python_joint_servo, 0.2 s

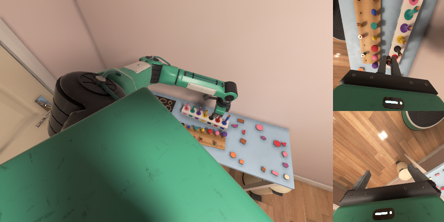R joints -35 104 -5 107 90 -48 21, 409 -560 254, 0 0 -100, 0 100 0, 110. L joints 51 37 -75 85 60 -78 -13, 589 224 144, -1 1 -100, 86 50 0, 14. Torso joints 865. Base. Head 52 57. Camera 98 54 863, 33 43 -84, 79 -62 0
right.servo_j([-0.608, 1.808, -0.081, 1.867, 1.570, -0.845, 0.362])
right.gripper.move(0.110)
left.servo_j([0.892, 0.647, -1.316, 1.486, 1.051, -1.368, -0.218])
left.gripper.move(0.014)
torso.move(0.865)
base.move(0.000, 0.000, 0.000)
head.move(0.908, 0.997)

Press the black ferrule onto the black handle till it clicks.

right.servo_j([-0.607, 1.807, -0.083, 1.867, 1.569, -0.844, 0.362])
left.servo_j([0.937, 0.648, -1.324, 1.413, 1.094, -1.359, -0.326])
left.gripper.move(0.000)
